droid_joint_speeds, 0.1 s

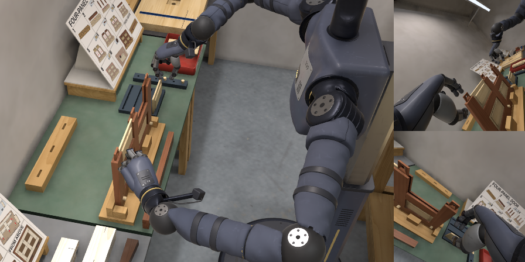R joints 68 52 -77 122 39 -81 74, 519 -191 1068, 2 0 -100, 100 -9 2, 21, tips 15 29 124, 24 64 125, 6 65 126, -10 40 66, -21 39 59. L joints 44 74 -63 97 -4 35 73, 537 258 1113, 39 -60 -70, -38 58 -72, 35, tips 15 -22 125, 24 -72 126, 6 -72 125, -9 -40 66, -21 -39 60. Torso joints 830. Camera 354 1106 2125, 3 -71 -71, -99 -9 5

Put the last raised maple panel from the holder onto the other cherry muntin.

[-0.23, 0.37, -0.11, -0.34, -0.11, 0.73, -0.27, 0.79, 0.000, 0.000, 0.000, 0.000, 0.000, 0.000, 0.000, 0.000, 0.000, 0.000, 0.000, 0.000, 0.000, 0.000, 0.000, 0.00, 0.00, 0.00, 0.01, 0.00, 0.00, 0.00, 0.64, 0.000, 0.000, 0.000, 0.000, 0.000, 0.000, 0.000, 0.000, 0.000, 0.000, 0.000, 0.000, 0.000, 0.000, 0.000, -0.001]
